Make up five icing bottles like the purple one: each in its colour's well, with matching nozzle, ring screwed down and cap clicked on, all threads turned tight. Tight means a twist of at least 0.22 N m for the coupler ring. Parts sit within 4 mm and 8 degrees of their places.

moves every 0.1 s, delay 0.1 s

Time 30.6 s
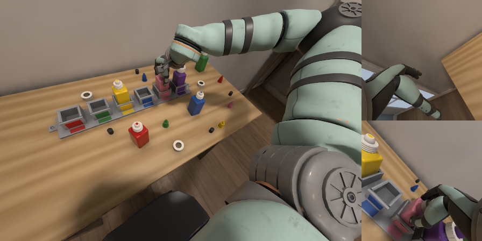C555 R494582351500600500446500584038t513513605i518563606m503563605e578516322 L377530240500600500577500436080t513510603i518411604m503410605e391519158

Rt500499500i500501500m500501500
R501499499t500499500i500502500m500502500
Rt500499500i500502500m500502500
Rt500496500i500506500m500505500
Rt500494500i500507500m500506500
Rt500496500
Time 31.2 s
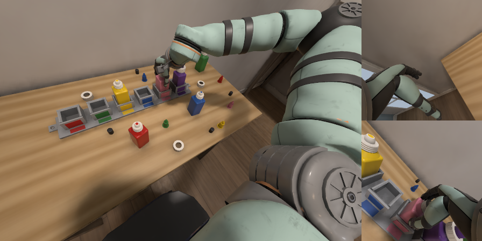C555 R494582351500600500446500584048t513508605i518569606m503569606e578516322 L377530240500600500577500436080t513510603i518411604m503410605e391519158

hold
hold
hold
R501486500t500498500i500502500m500503500
R502473500500501500500
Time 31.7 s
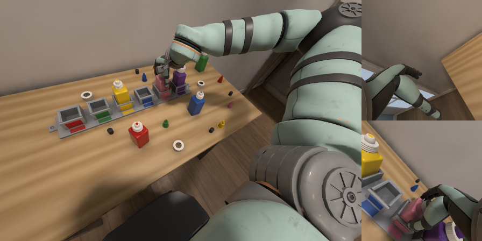C555 R494581351500600500446500584052t513506605i518572606m503571605e578516322 L377530240500600500577500436080t513510603i518411604m503410605e391519158

R505462503500503500500e505486492
R508455507500506500500
R513457513500511500500
R517465518500515500500
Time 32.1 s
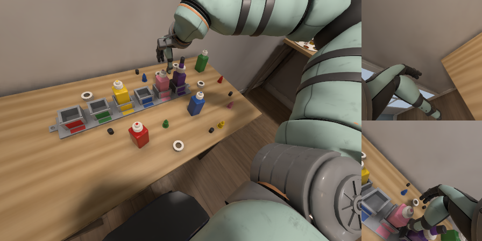C555 R496565354500600500452500588056t513505605i518574606m503574605e581511319 L377531240500600500577500436080t513510603i518411604m503410605e391519158

R520475522500517500500
R521485523500517500500
R521493523500518500500
R521497522500518500500
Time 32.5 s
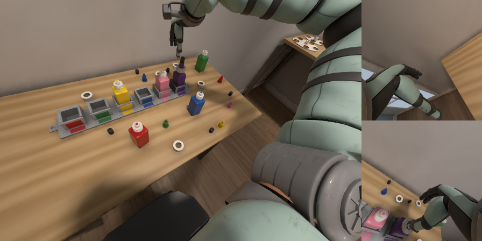C555 R506556365500600499479501598056t513505605i518574606m503574605e582509316 L377531241500600500577500436080t513510603i518411604m503410605e391519158

R521501522501518500500
R521504522501518499500
R521505522501518499500
R521505522501518500500
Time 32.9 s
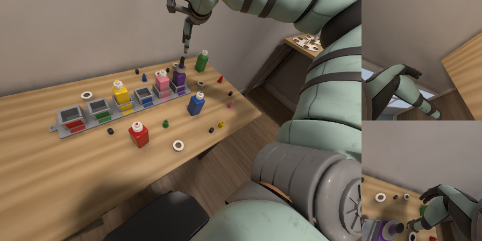C555 R515557375500600500507500600056t513505605i518574606m503574605e581510317 L377531241500600500577500436080t513510603i518411604m503410605e391519158

R521506522500518500500
R521506522500518500500
R521506522501518500500e488499505
R521506522501517499500
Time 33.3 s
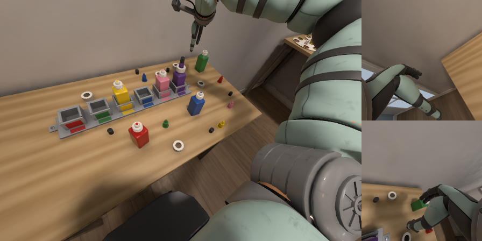C555 R524561385499600500534501594056t513505605i518574606m503574605e578510319 L377531240500600500577500436080t513510603i518411604m503410605e391519158

R521505522500518499500
R521506522500518500500
R520506522501518500500
R521506522501518500500
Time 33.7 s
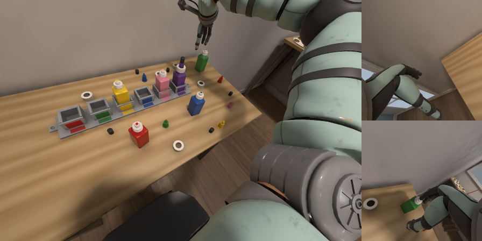C555 R532563394499600499556501583056t513505605i518574606m503574605e574511321 L377531240500600500577500436080t513510603i518411604m503410605e391519158

R520506521501517500500
R518505519501515499500
R514503515500512499500
R510502510500508500500
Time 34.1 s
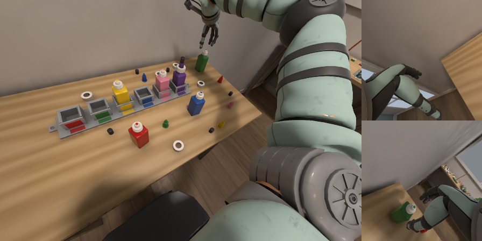C555 R541567404500600499576501565056t513505605i518574606m503574605e565515326 L377531240500600500577500436080t513510603i518411604m503410605e391519158

R506500504501504500500
hold
hold
hold
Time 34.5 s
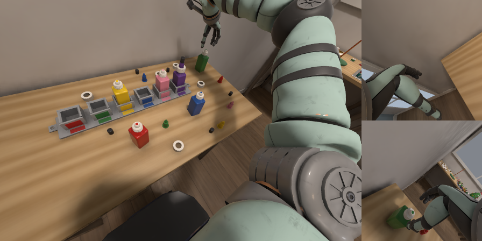C555 R542567406500600500578500562056t513505605i518574606m503574605e563516326 L377531240500600500577500436080t513510603i518411604m503410605e391519158

R500499499
hold
hold
R500499498
hold
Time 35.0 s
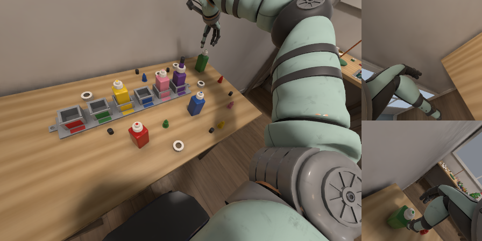C555 R542567406500600500578500562056t513505605i518574606m503574605e563516326 L377531240500600500577500436080t513510603i518411604m503410605e391519158

hold
hold
R501509499
R501520499
R501526499
